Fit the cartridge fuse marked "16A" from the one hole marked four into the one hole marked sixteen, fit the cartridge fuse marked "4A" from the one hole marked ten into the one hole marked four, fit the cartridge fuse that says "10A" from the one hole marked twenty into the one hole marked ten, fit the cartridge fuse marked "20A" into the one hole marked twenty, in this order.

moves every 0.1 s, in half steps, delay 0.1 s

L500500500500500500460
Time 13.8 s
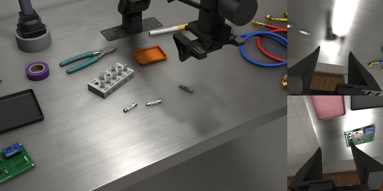C542 R404626357499600502587500549075 L533628430499600501587500549075

L486502499500496500460
L465504497500492500460
L432506492500484500476
L396508486498478499500
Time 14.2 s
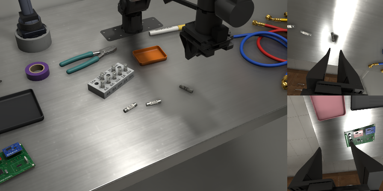C542 R404626357499600502587500549075 L530628430498600501585501552019

L374508482498474499500
L366510483500472497500
L367512484500472497500
L366514486500472497500
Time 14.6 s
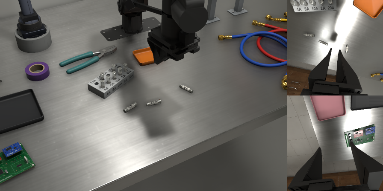C542 R404626357499600502587500549075 L509630426499600501577500564019

L367516484498472499500
L369518483498472499500
L389524485498478499500
L416530490500484500500
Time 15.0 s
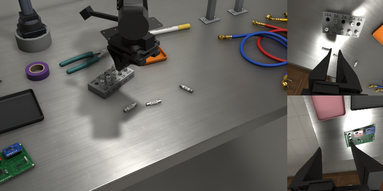C542 R404626357499600502587500549075 L487633423500600500565500576019

L445532494501492498500
L470530497
L483522500
hold
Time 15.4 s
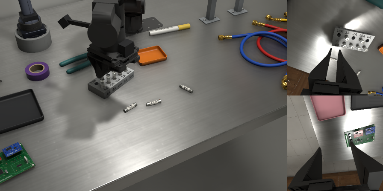C542 R404626357499600502587500549075 L477637422500600500562500579019

hold
L500506500
hold
L499510504503500500500
L499516512506498502500
L499526514
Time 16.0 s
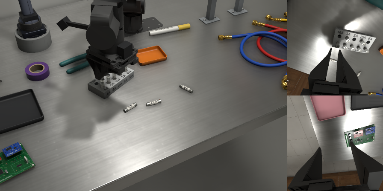C542 R404626357499600502587500549075 L477638422499600499561501579019

L498534513505500504500
L500536507
L500532503
L502524501
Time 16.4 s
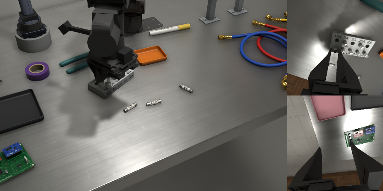C542 R404626357499600502587500549075 L477643424498600502561499579019

L502518501
L502512501
hold
hold
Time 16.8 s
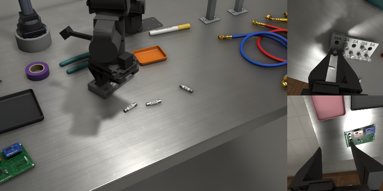C542 R404626357499600502587500549075 L477646424498600502561499579019

L499504502503500500489
hold
L502504501
hold
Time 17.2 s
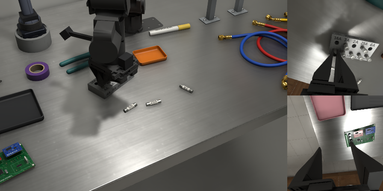C542 R404626357499600502587500549075 L477646424498600502561499579009

L499504502502500501497
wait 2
L500490500
L500474500
L500454500501500498500
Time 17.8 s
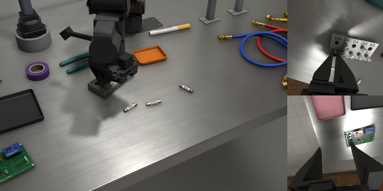C542 R404626357499600502587500549075 L477645424498600503561499579009

L499444502498500496500
L494452508495500486500
L485470514492500477500
L479488515491500471500
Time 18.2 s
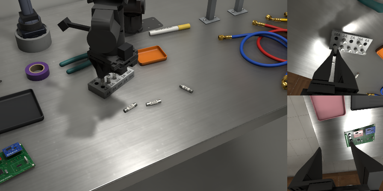C542 R404626357499600502587500549075 L477638425501600503561497579009

L479500515493500472500
L485512517495500479500
L489518514498500486500
L494516508
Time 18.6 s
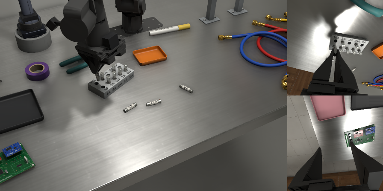C542 R404626357499600502587500549075 L473638427516599498561492579009

L496510502
L498506499
hold
hold
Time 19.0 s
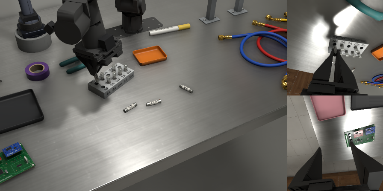C542 R404626357499600502587500549075 L472640428519598498560490579009

L499502502
hold
L497506500
L496510499
L497514500
L497514500
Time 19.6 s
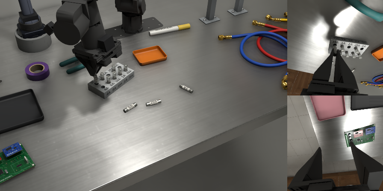C542 R404626357499600502587500549075 L472641428519598498560490579009

L496512502
L496510502
L494508501
L496508499502500501500
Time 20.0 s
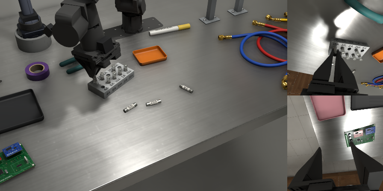C542 R404626357499600502587500549075 L471642428519598498560490579009

L497506498502500507500
L500506497504500515500
L500506497505500524500
L502510497506500529500
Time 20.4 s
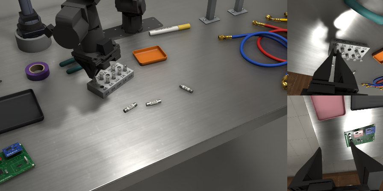C542 R404626357499600502587500549075 L471643428516599499561491579009

L502512497505500526500
L502516497505500521500
L502518497503500512500
L501518498
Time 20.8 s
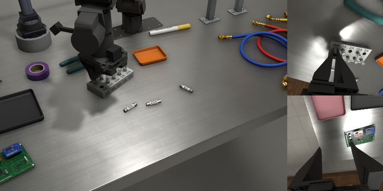C542 R404626357499600502587500549075 L472644428502600502561497579009

hold
hold
L500500500500500500500
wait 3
L500500500500500500510
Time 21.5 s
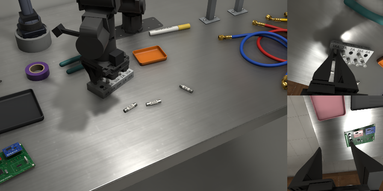C542 R404626357499600502587500549075 L472646428500600503562498579009

hold
hold
L500492500
L503482500500500503500
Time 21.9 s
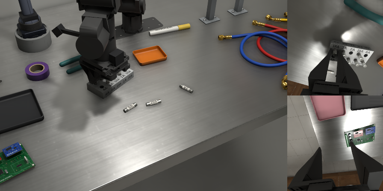C542 R404626357499600502587500549075 L472646428500600503562498579019

L510470503
L515460506
L531466513
L541482518499498502500
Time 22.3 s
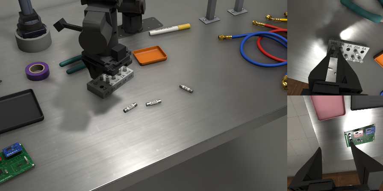C542 R404626357499600502587500549075 L474641429499600504562498579019

L543496519
L539502521
L527502517500500503500
L519500511
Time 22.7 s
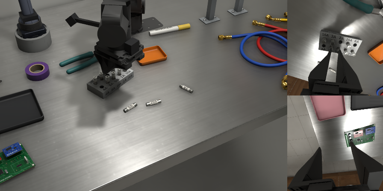C542 R404626357499600502587500549075 L481640432498600504561498579019

L512500507
hold
hold
hold
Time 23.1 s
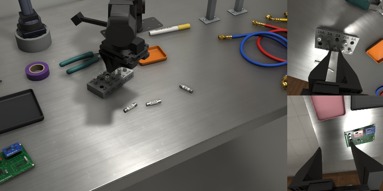C542 R404626357499600502587500549075 L483641433498600504561498579019

L502510501
L502518501
L502524501
L501524498
L500522500
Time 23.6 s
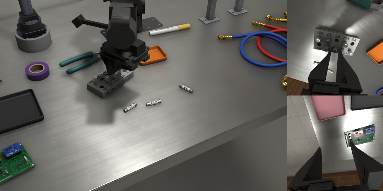C542 R404626357499600502587500549075 L483643433498600503561499579019

L500518500
L500512503
hold
L499506502
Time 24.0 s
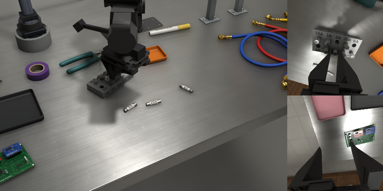C542 R404626357499600502587500549075 L483645433498600503561499579019

L499504502502500501489
hold
hold
hold
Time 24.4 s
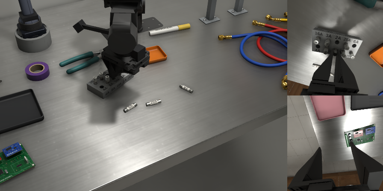C542 R404626357499600502587500549075 L483646433498600503561499579009

hold
L500504500500500500497
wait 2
L498490499
L497474498
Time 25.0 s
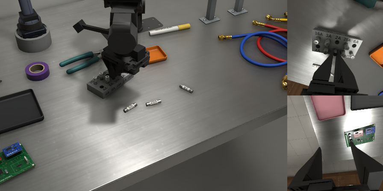C542 R404626357499600502587500549075 L483646433498600503561499579009

L500452497
L496440495
L488440486496500492500
L483452475495500484500
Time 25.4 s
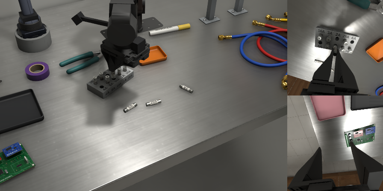C542 R404626357499600502587500549075 L483639432498600504561498579009

L475470464495502474500
L469492457495502469500
L472516464497500473500
L478530476497500480500
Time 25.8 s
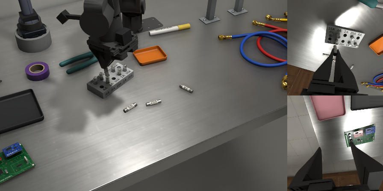C542 R404626357499600502587500549075 L479634427510599500561493579009

L487534488
L490528493
L496524499
L499518502
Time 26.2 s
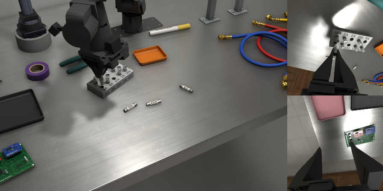C542 R404626357499600502587500549075 L476639424518598499560490579009

hold
hold
hold
L497508500
L494512501
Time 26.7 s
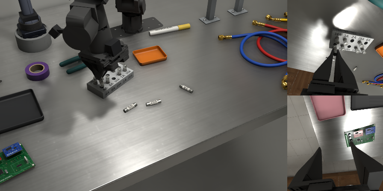C542 R404626357499600502587500549075 L476640424518598499560490579009

L496512502
L499512502
L499510502
L497510500
L494512501
L493512502
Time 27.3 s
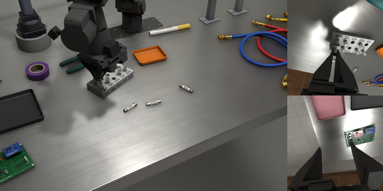C542 R404626357499600502587500549075 L475641424519598499561490579009

L496514502502498507500
L497516500505498516500
L500518500505500526500
L500520500506500532500
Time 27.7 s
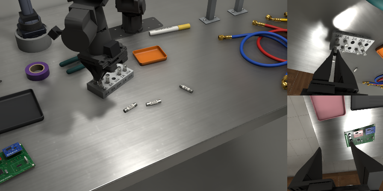C542 R404626357499600502587500549075 L475641424518598499560490579009

L500526500507500528500
L500526497505500521500
L500520497502500514500
L500516497
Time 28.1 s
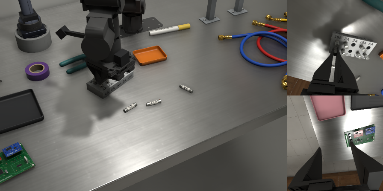C542 R404626357499600502587500549075 L476644424503600503561496579009

hold
hold
L500500500500500500500
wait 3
L500500500500500500510
hold
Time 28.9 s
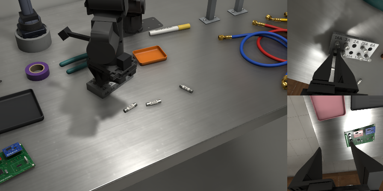C542 R404626357499600502587500549075 L476646424499600503561498579009

hold
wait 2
L501492498
L501480498499498502500
L504466505
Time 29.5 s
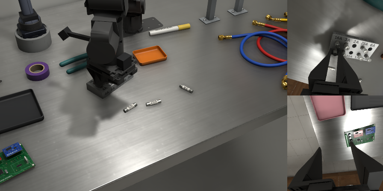C542 R404626357499600502587500549075 L476646424499600503561498579019

L511458516
L526464532
L542480548499500502500
L549494561
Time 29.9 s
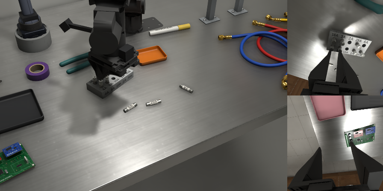C542 R404626357499600502587500549075 L478640426499600503561499579019

L549502566500500503500
L540502557
L532500544
L523500532
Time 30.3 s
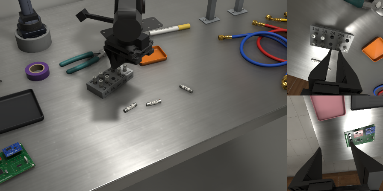C542 R404626357499600502587500549075 L486640436498600503561499580019

L516500522
hold
L504500505
hold
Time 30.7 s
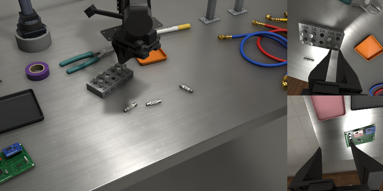C542 R404626357499600502587500549075 L490640441498600503561499579019

hold
L500512503
L499522504
L499528504
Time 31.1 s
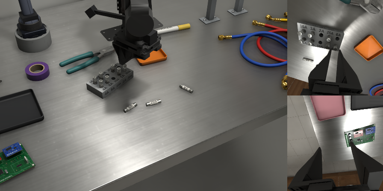C542 R404626357499600502587500549075 L490641441498600503561499580019

L499526502
L499522502
L499518502502498501500
L499512502
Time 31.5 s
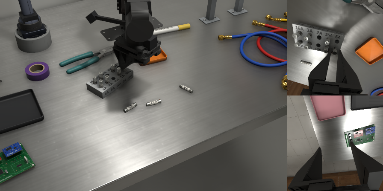C542 R404626357499600502587500549075 L490645441498600502561500580019

hold
hold
L499504502500500503489
hold
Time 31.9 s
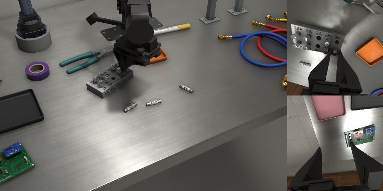C542 R404626357499600502587500549075 L490646441497600502560500580017

hold
hold
L499504502500500500497
hold
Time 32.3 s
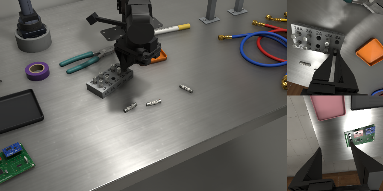C542 R404626357499600502587500549075 L490646441497600502560500580009

hold
L500490500
L500476500
L501456498
L498442496
L491440486499500492500
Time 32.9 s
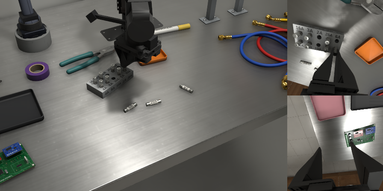C542 R404626357499600502587500549075 L490643442497600503560499580009

L483448475497500483500
L470466463497502473500
L464486458498502469500
L466512465499500472500
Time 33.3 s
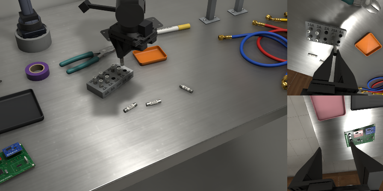C542 R404626357499600502587500549075 L488635439503600502560497580009

L475530477500500480500
L484534488
L490530493
L494524498500500497500
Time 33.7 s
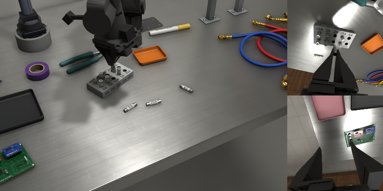C542 R404626357499600502587500549075 L483637433518598501560488579009

L497518500
L500512500
hold
hold
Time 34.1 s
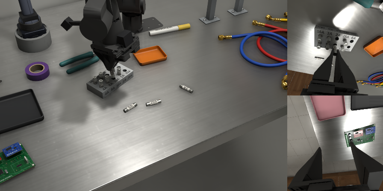C542 R404626357499600502587500549075 L482640433519598501560488579009

L499506502
L500510500
L502512501
L500512500
L497512500
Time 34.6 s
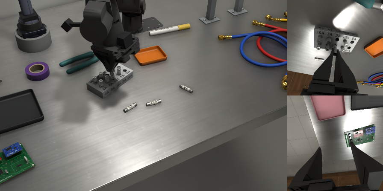C542 R404626357499600502587500549075 L482641433518598501560488579009

L497510500
L497510500
L496510499500500500500
L498510499501500508500
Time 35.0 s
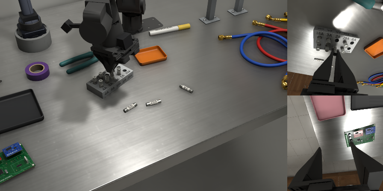C542 R404626357499600502587500549075 L482642433519598501560488579009

L501510498503498517500
L501512498504498525500
L502512497503498530500
L504514498503498527500
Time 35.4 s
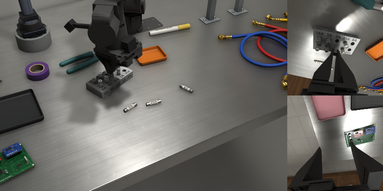C542 R404626357499600502587500549075 L482643433510599502560492580009

L504514498502500521500
L501516498501500513500
L501516498
L500514500
